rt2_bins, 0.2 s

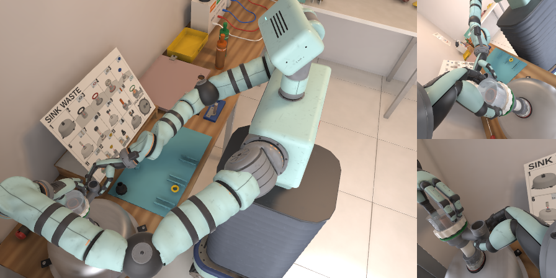R 467 341 1007, 0 91 -42, 100 0 0, 24, tips 13 17 105, 18 53 105, 4 55 105. L 465 421 1060, 0 0 -100, 2 100 0, 58, tips 12 -5 104, 20 -75 105, 5 -75 105. Base. Camera 30 681 1839, 19 -61 -77, -93 -37 6

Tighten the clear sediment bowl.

0 128 128 128 128 128 128 226 128 128 128 128 128 128 128 128 128 128 128 127 128 128 170 61 128 130 128 128 125 128 128 127 128 128 128 128
